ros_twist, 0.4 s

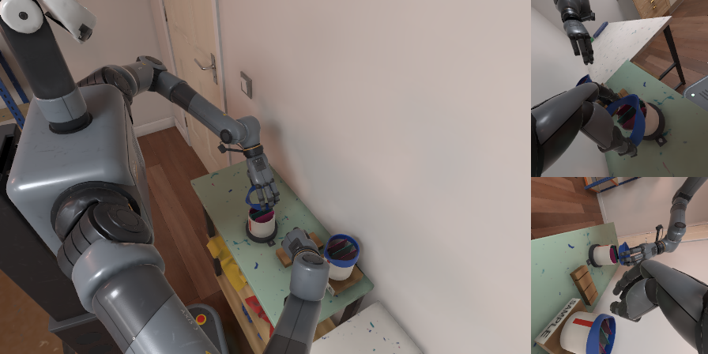R 479 -126 192, 60 23 -76, -31 95 5, 12, tips 17 32 123, 25 61 124, 6 61 125, -13 40 67. L 437 146 147, 9 3 -100, -10 99 2, 86, tips 17 0 125, 29 -101 125, 6 -104 124, -17 -97 122. Camera 209 -550 951, 24 67 -70, 95 -32 1

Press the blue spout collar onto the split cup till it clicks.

right_twist: {linear: {x: 0.000, y: 0.000, z: 0.000}, angular: {x: 0.00, y: 0.00, z: 0.00}}
right_gripper: {position: 0.012}
right_thumb: {thumb_x: 0.000, thumb_y: 0.000, thumb_z: 0.000}
right_index: {index_x: 0.000, index_y: 0.000, index_z: 0.000}
right_middle: {middle_x: 0.000, middle_y: 0.000, middle_z: 0.000}
right_ring: {ring_x: 0.000, ring_y: 0.000, ring_z: 0.000}
left_twist: {linear: {x: -0.012, y: -0.075, z: -0.015}, angular: {x: 0.00, y: 0.00, z: -0.28}}
left_gripper: {position: 0.072}
left_thumb: {thumb_x: 0.000, thumb_y: 0.000, thumb_z: 0.000}
left_index: {index_x: 0.000, index_y: -0.003, index_z: 0.000}
left_middle: {middle_x: 0.000, middle_y: 0.000, middle_z: 0.000}
left_ring: {ring_x: 0.000, ring_y: 0.000, ring_z: 0.000}
